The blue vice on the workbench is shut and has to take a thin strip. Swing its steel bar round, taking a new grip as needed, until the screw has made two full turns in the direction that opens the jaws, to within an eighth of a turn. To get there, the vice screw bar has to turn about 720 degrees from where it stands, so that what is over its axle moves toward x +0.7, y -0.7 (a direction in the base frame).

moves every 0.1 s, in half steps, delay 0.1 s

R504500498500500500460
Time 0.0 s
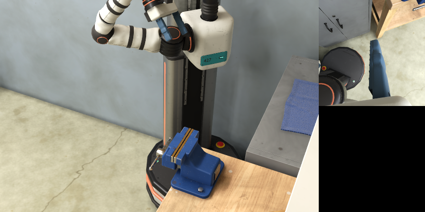C539 R509723616544573448446476420096e447736650

R501502493501500502460
R497506481503498505460
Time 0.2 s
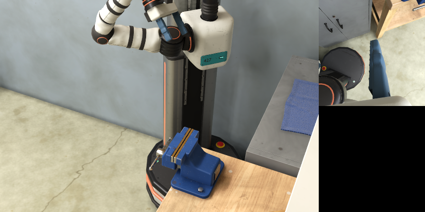C539 R509723616544573448446476419076e447736649

R494514463506496508460
R491520448510494511460
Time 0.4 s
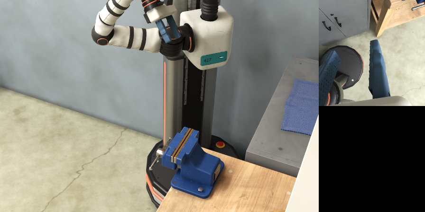C539 R508725612543576451448476418039e447737646

R487528435514494513461
R484534425514492513500
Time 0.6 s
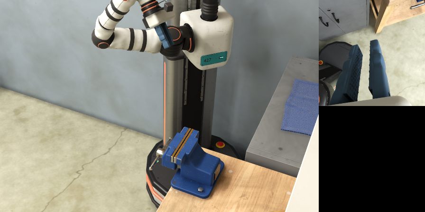C539 R506728605541580456451478415000e448737641

R481536420514490509500
R481536415513488504500
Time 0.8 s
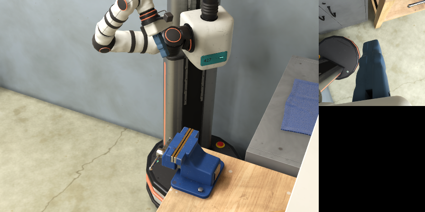C539 R504732596540584462456481412000e449739635

R480538413510488502500
R477538415507486496500e511526465
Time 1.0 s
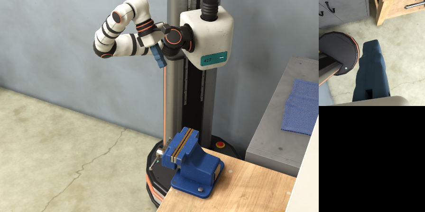C539 R502736586541585468461485409000e450742631

R478538414504486491500e512532467
R478542414501486488500e509526478
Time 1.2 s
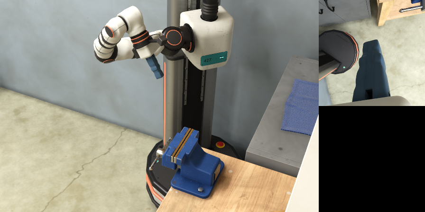C539 R499741577547584473466489407000e451745627

R479544416494486485500e506520486
R478544419490486480500e497498504
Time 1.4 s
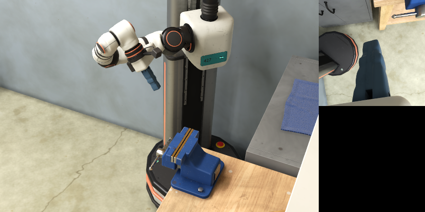C539 R497746568553581476471490405000e452747626

R477542417488488477500e492464520
R477538413484492477500
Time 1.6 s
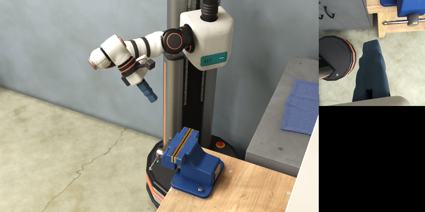C539 R494751559562575476476490404000e451744628

R476534411481496476500
R475532412478500475500
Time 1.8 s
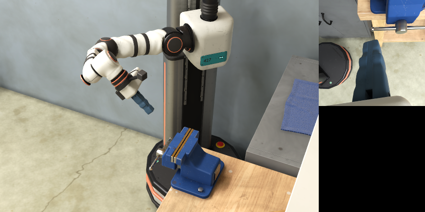C539 R492755550570567474477486404000e452738628

R476530418478502480500
R480528427480504483500
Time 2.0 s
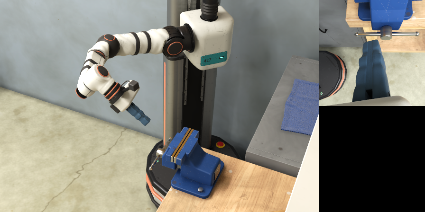C539 R489759541575559470476481405000e455734624

R489524443485504488500
R493518461489504492500
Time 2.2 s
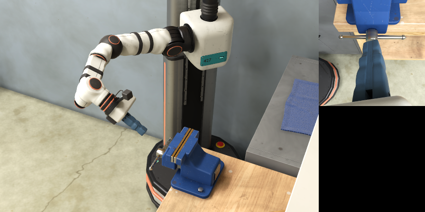C539 R487762534578553466474477406000e458733619

R498510479491504496500
R500502491
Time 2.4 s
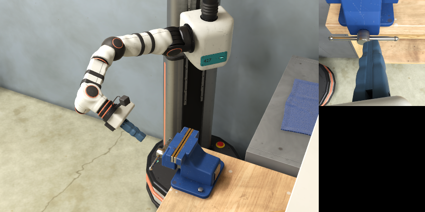C539 R487764531578550464473475407000e459733618

hold
hold
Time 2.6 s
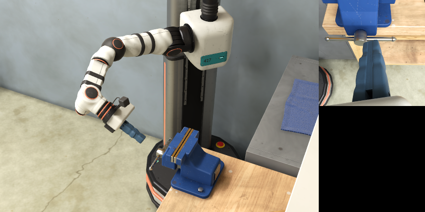C539 R487764531578550463473474407000e459733618

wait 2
R502498504
R503498505
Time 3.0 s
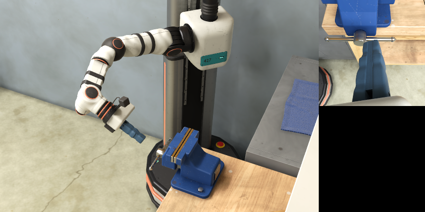C539 R487763531578550463472474407000e459733618

R505498504
hold
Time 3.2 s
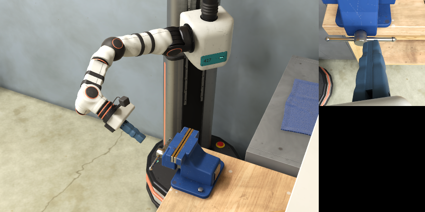C539 R487763531578550463472474407000e459733618

R502498504
hold
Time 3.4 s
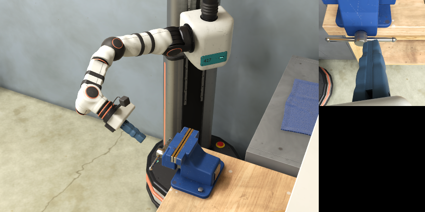C539 R487763531578550463472474407000e459733618

R506500499499500498500
R524506481494506492500
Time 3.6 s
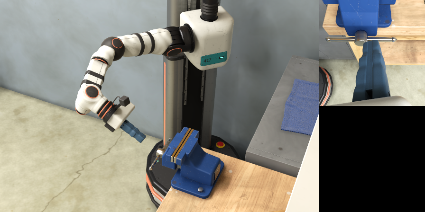C539 R487763531579549463472474407000e459733618

R541514465489514488500
R546522458485518483500
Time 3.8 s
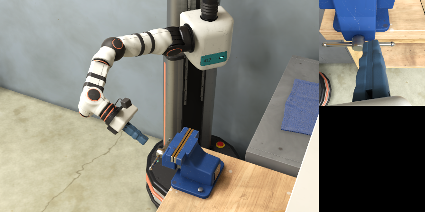C539 R492765527579544457467472410000e459734618

R541528457482518482500
R525534460483516484500
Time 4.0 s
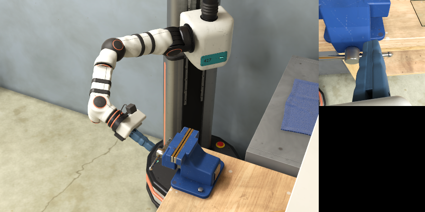C539 R496768522579535449459469414000e460734617

R512540467487514489500
R501548477494512497500
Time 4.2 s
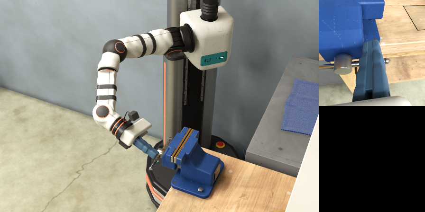C539 R498772518578529444453467418000e462734614

R496556488500508504500
R500566504504502507500
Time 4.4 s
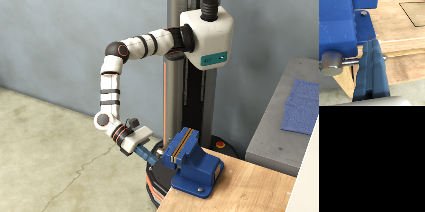C539 R498778517576529442451466420000e464735611

R506580517506494508500
R515578537510486506500
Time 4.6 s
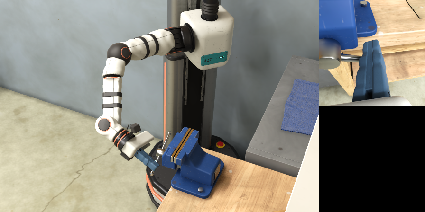C539 R498786518576532444453467418000e465736609

R526562559513478504500
R535536576513470500500
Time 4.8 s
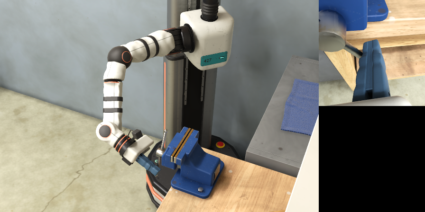C539 R500793524580536451460470413000e464738610

R540510585512466496500
R541482584509468495500
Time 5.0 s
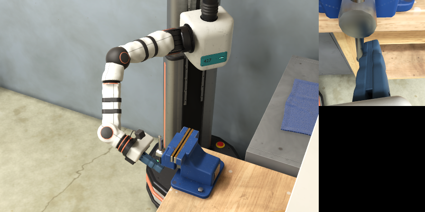C539 R504795532585537463471475408000e462739612

R538456577507470492500
R529432560503476489500
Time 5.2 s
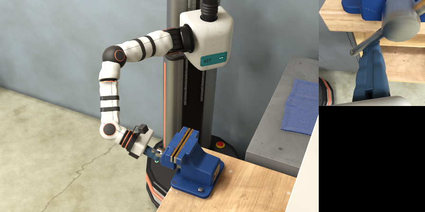C539 R508791541590535474481478404000e459740616

R517418538501486488500
R506410512496496488500
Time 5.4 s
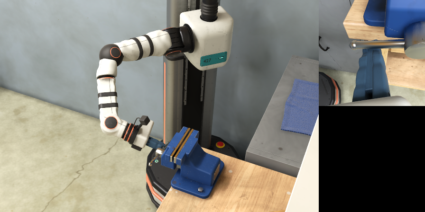C539 R509783544592532479485480403000e456741620

R494410489493506490500
R483420464490516494500
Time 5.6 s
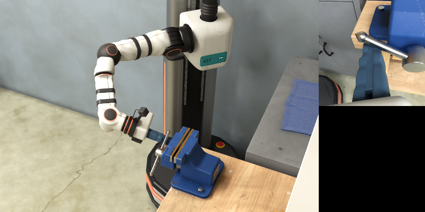C539 R509773543593528476482478404000e454742622

R472440442489524497500
R464468426490532498500
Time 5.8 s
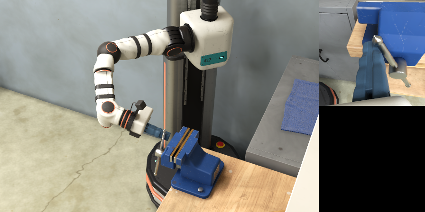C539 R506766537591526468474475407000e455739622

R459494420490536503500
R459520420492534506500
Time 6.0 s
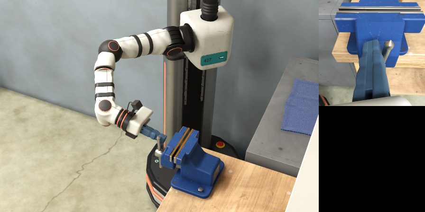C539 R502765529586525455462471412000e457737620

R464548431494528510500
R473572451499522512500
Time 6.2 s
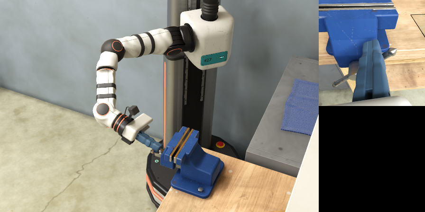C539 R498770521580526446454468417000e460735616

R482584473503514510500
R495590498506502511500
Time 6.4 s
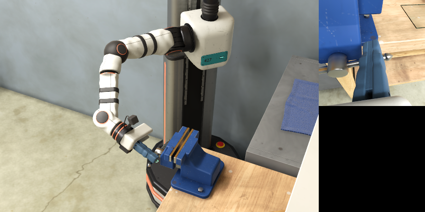C539 R497778518576529442451467419000e463736612

R507590521509492509500
R519578546512484505500
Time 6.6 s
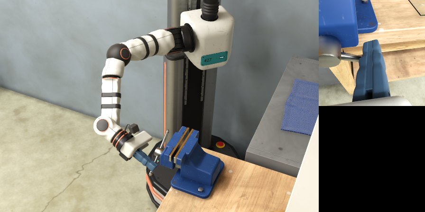C539 R497787520577533445454467417000e464737610

R530556568513474503500
R538526582512468501500
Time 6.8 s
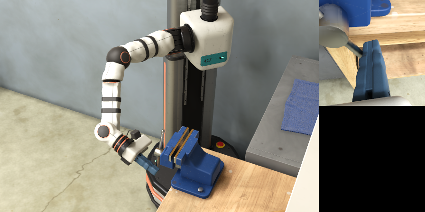C539 R499794526581535453462471412000e463739610

R543502588512466496500
R541472584510468493500
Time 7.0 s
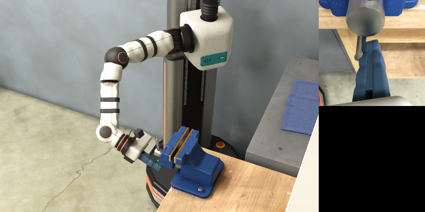C539 R503795535586536465473475407000e461740613

R535446572506472490500
R525424552502480490500
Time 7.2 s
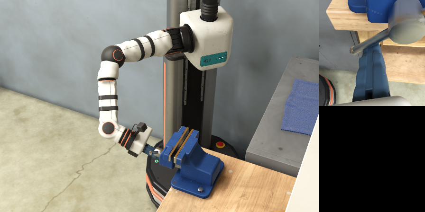C539 R507789542591534475482478404000e457741618

R513414529499490489500
R502410504496500488500
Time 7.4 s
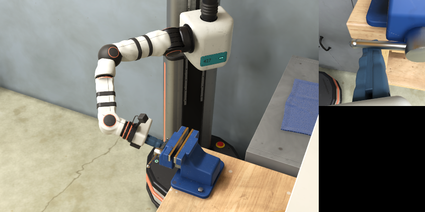C539 R508781545593531479485479403000e454743622

R490412480493510490500
R479428455490520494500
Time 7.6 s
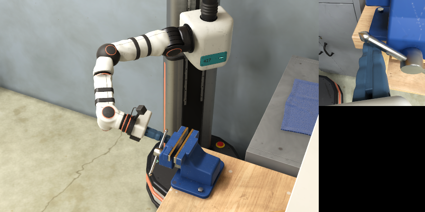C539 R507771543593528475481478404000e454743623

R469450435487528497500
R463478424489532501500
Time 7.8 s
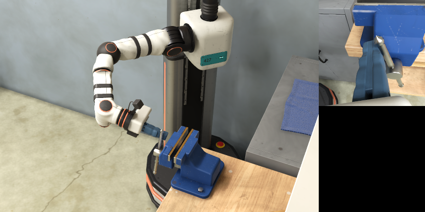C539 R504766536590526465472474408000e454740622

R459502420491534505500
R462528427492532506500
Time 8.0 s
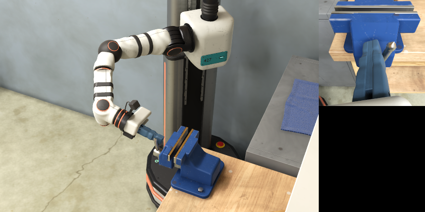C539 R500766528585525454461471413000e457737620

R468544442495526507500
R478548462499518507500
